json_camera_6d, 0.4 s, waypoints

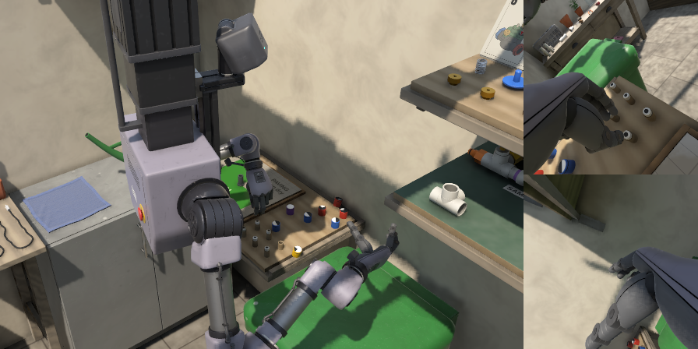R 291 140 1584, -3 -73 68, 98 12 17, 96, tips 15 -12 123, 26 105 124, 5 106 125, -16 106 122, -40 102 103. L -21 116 2070, 0 82 57, -36 -53 77, 25, tips 15 -27 125, 22 -67 125, 5 -67 126, -11 -40 66, -27 -37 59. Base. Camera 1385, 0 -82 -57
{"right": {"position": [0.291, 0.140, 1.584], "rotation": [0.204, -0.675, -0.709, 0.979, 0.119, 0.168], "gripper": 0.096, "thumb": [0.015, -0.012, 0.123], "index": [0.026, 0.105, 0.124], "middle": [0.005, 0.106, 0.125], "ring": [-0.016, 0.106, 0.122], "little": [-0.040, 0.102, 0.103]}, "left": {"position": [-0.021, 0.116, 2.070], "rotation": [-0.935, 0.199, -0.295, -0.356, -0.532, 0.768], "gripper": 0.025, "thumb": [0.015, -0.027, 0.125], "index": [0.022, -0.067, 0.125], "middle": [0.005, -0.067, 0.126], "ring": [-0.011, -0.040, 0.066], "little": [-0.027, -0.037, 0.059]}, "base": [0.000, 0.000, 0.000]}

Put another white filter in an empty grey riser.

{"right": {"position": [0.291, 0.141, 1.585], "rotation": [0.204, -0.675, -0.709, 0.978, 0.118, 0.169], "gripper": 0.096, "thumb": [0.015, -0.012, 0.123], "index": [0.026, 0.105, 0.124], "middle": [0.005, 0.106, 0.125], "ring": [-0.016, 0.106, 0.122], "little": [-0.040, 0.102, 0.103]}, "left": {"position": [0.023, 0.151, 2.038], "rotation": [-0.882, 0.263, -0.391, -0.472, -0.502, 0.725], "gripper": 0.025, "thumb": [0.015, -0.027, 0.125], "index": [0.022, -0.066, 0.125], "middle": [0.005, -0.067, 0.126], "ring": [-0.012, -0.040, 0.065], "little": [-0.027, -0.037, 0.059]}, "base": [0.000, 0.000, 0.000]}
